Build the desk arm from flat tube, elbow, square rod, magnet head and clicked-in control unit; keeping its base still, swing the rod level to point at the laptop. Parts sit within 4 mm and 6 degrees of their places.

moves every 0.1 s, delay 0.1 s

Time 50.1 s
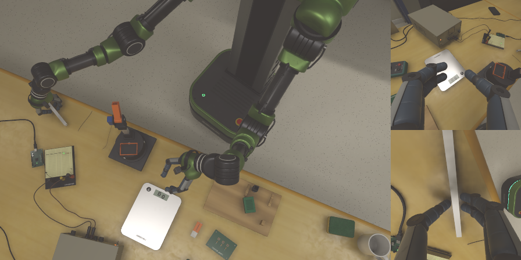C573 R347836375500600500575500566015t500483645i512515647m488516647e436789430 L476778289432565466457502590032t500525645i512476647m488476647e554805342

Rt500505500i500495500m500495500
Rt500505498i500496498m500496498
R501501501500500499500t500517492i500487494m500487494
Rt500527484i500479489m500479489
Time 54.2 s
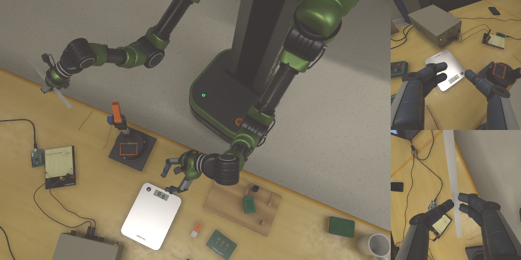C573 R372781376447585505561534571006t500488644i512511646m488511646e454805424 L476778289432565466457502590032t500525645i512476647m488476647e554805342

R546458503504498523500
R547459502504498523500
R548461501504498523500
R549463501503498522500
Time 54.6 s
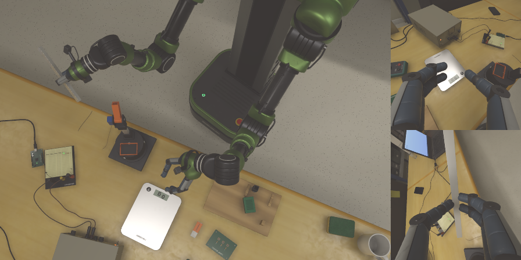C573 R387765377426566507548546575006t500488644i512511646m488511646e465810420 L477778289432565466457502590032t500525645i512476647m488476647e554805342

R551465500503498522500
R552466498503498522500
R553467495504498522500
R554467492503498521500
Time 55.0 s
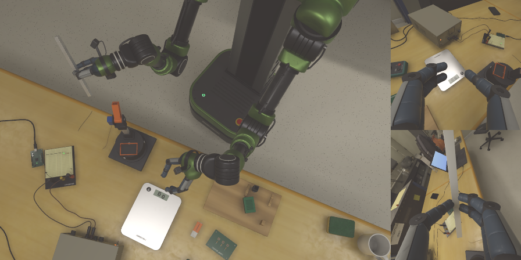C573 R405752377410543506531554578006t500488644i512511646m488512646e478815419 L477778289432565466457502590032t500525645i512476647m488476647e554805341

R554468488503498520500
R553468484503498520500
R549471481503498518500
R539477482502499515500
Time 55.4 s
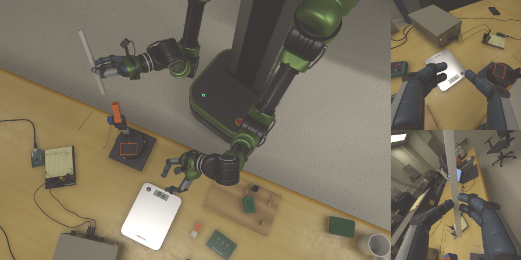C573 R427738371401516504513557581006t500488644i512511646m488512646e494818417 L477778289432565466457502590032t500525645i512476647m488476647e554805341

R528485484501499511500
R515497487
R506506490
R501508495t500525486i500475486
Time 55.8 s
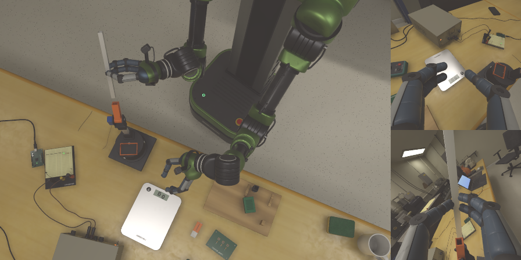C573 R436733365400504504505557582006t500488644i512511646m488512646e499819416 L477778288432564466457502590032t500525645i512476647m488476647e554805341

hold
R500501501
hold
hold
hold
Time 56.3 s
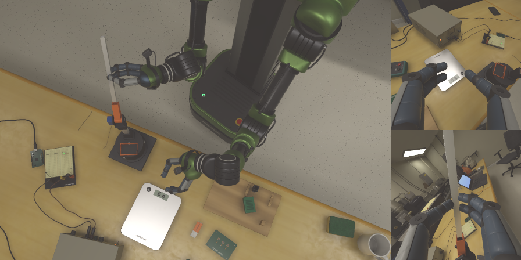C573 R436735364400503503505557582006t500488644i512511646m488511646e499819417 L477778288432564466457502590032t500525645i512476647m488476647e554805341

hold
R499500503
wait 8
R500501500
R501502499499499499500
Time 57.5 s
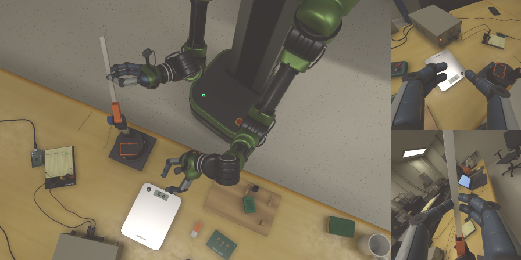C573 R436735364400503503505557582006t500488644i512511646m488511646e499819418 L477778288432564466457502590032t500525645i512476647m488476647e554805341

R501503498
R501503499
R500502499500500500500t500525487i500475486m500474486
R499502499
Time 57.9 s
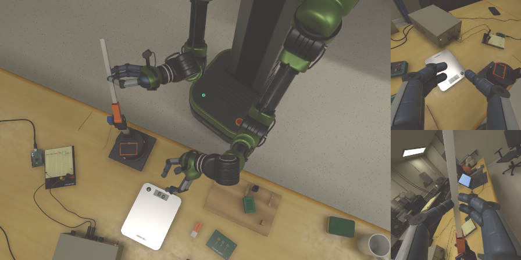C573 R436736363400504503505558582006t500488644i512511646m488511646e499820418 L477778288432564466457502590032t500525645i512476647m488476647e554805341

R499502499
R499502499
R500502500
R500502500
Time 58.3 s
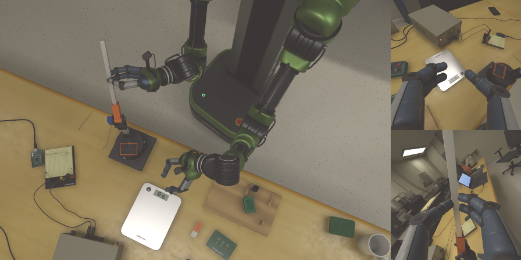C573 R436738363400504503505558582006t500488644i512511646m488511646e499820418 L477778288432564466457502590032t500525645i512476647m488476647e554805341

R501502500
hold
hold
hold
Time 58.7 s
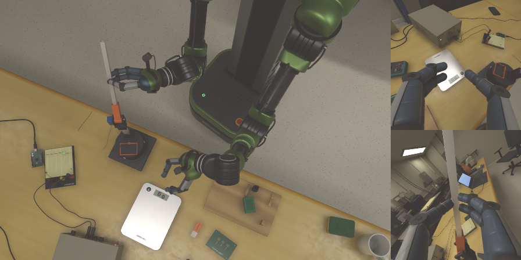C573 R436738362400504503505558582006t500488644i512511646m488511646e499820419 L477778288432564466457502590032t500525645i512476647m488476647e554805341

R500503498
R500508495
R500512493
R501513492
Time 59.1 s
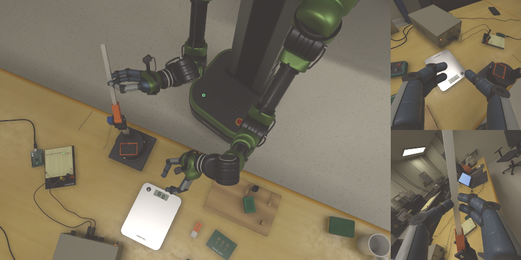C573 R436740361400504503505558582006t500488644i512511646m488511646e499820419 L477778288432564466457502590032t500525645i512476647m488476647e554805341

R501513492
R501512492
R500512493
R500511494
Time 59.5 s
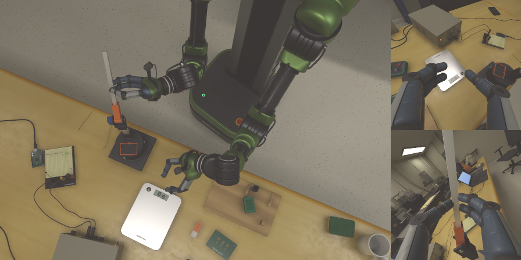C573 R436746357400504503505558582006t500488644i512511646m488511646e500822422 L477778288432564466457502590032t500525645i512476647m488476647e554805341

R500507496
hold
hold
hold
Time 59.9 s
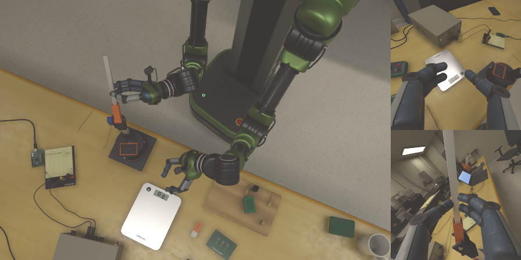C573 R436747356400504503505558582006t500488644i512511646m488511646e500822422 L477778289432564466457502590032t500525645i512476647m488476647e554805341

Rt500520491i500481491m500480490
Rt500507497i500493497m500493497
Rt500499500i500501500m500501500
Rt500498500i500502500m500502500
Rt500498500i500503500m500503500
Rt500497500i500504500m500504500
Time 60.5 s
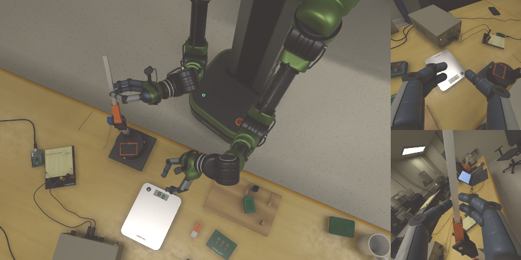C573 R436747356400504503505558582011t500485645i512513646m488513646e500822422 L477778289432564466457502590032t500525645i512476647m488476647e554805341

hold
Rt500499500m500502500
hold
hold
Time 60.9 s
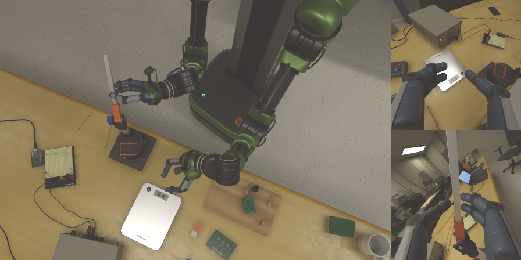C573 R436747356400504503505558582017t500483645i512517646m488517646e500822422 L477778288432564466457502590032t500525645i512476647m488476647e554805341

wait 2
R511499501t500495500i500504500m500505500 L509504502500498500500
R520498501t500496500i500503500m500504500 L520509504500496501500
R526497503i500503500 L534516506500493501500
R524495506499501499500 L545520507500491501500
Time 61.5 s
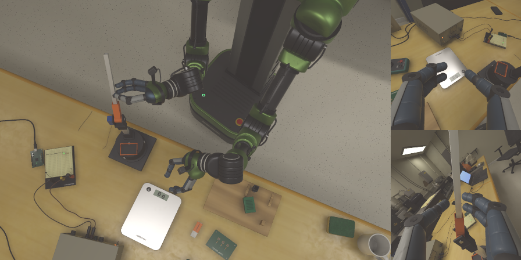C573 R441747356400504503505558582024t500479645i512520646m488520646e502823422 L483781289433564463453501588032t500525645i512476647m488476647e558809344

R517489514497502496500 L553524509500488501500
R510481524495503493500t500499500 L556525510500487501500
R505472536493505489500 L557526510500486501500
R503467544491506486500 L557526510500485501500
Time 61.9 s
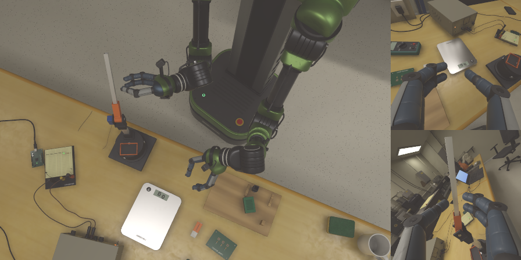C573 R446743361401510505510560579025t500478645i512521646m488521646e505821420 L500789291437563454441501581032t500525645i512476647m488476647e568818352

R501465549489507484500 L557526510500484501500
R500465550488507484500 L557526510500484500500
R498468551488507483500 L557527510500484500500
R495470552488508483500 L556527510500484500500
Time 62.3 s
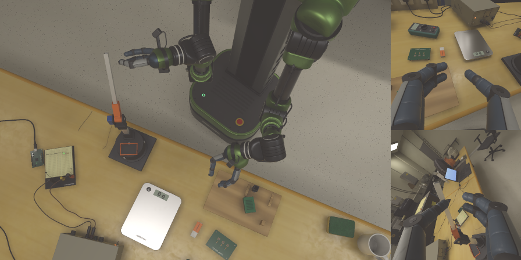C573 R447731378405530510528567569026t500478645i512521646m488521646e505812407 L521799294447562443427500568032t500525645i512476647m488476647e580829366

R490475553488508483500 L555528510500485500500
R486478554489507483500 L555528510499485500500
R482481553490507484500 L555529511499485500500
R481483549491506486500 L554529511499486500500
